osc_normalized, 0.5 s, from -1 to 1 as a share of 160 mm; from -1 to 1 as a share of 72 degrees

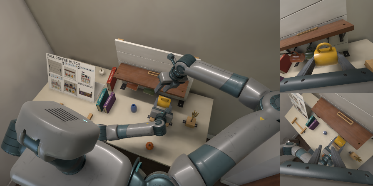R 561 -110 411, 4 35 -93, 58 -77 -27, 40. L 638 -124 175, 89 14 -43, 7 -98 -18, 80. Base. Camera 13 -217 1200, 52 22 -83, 36 -93 -2

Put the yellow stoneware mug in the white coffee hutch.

[-0.002, -0.002, 0.000, 0.000, 0.000, 0.000, 0.37, 0.296, -0.021, -0.252, -0.010, 0.066, -0.018, -0.09, 0.000, 0.000, 0.000]
